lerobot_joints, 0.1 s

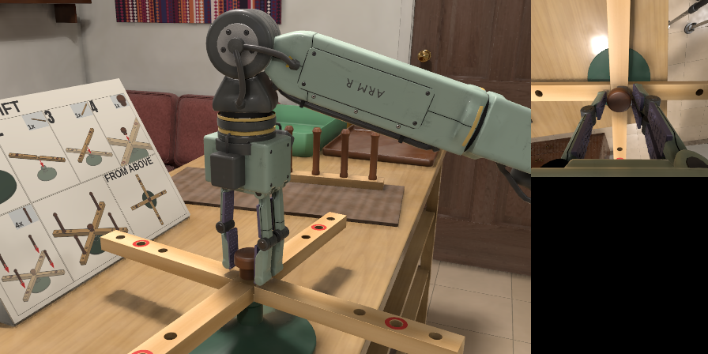R joints -90 107 79 58 80 108 113, 545 533 117, 0 0 -100, -100 -10 0, 42. Torso joints 555. Base. Camera 172 966 400, 60 -74 -31, -78 -63 0
{"j1.pos": -89.6, "j2.pos": 107.4, "j3.pos": 79.4, "j4.pos": 57.9, "j5.pos": 80.2, "j6.pos": 108.3, "j7.pos": 112.8, "grip.pos": 35, "t1.pos": 554.6, "forward.pos": 0.0, "left.pos": 0.0, "turn_left.pos": 0.0}

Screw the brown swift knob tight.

{"j1.pos": -89.8, "j2.pos": 108.1, "j3.pos": 80.7, "j4.pos": 57.9, "j5.pos": 78.8, "j6.pos": 107.4, "j7.pos": 81.5, "grip.pos": 35, "t1.pos": 554.6, "forward.pos": 0.3, "left.pos": -0.1, "turn_left.pos": 0.0}
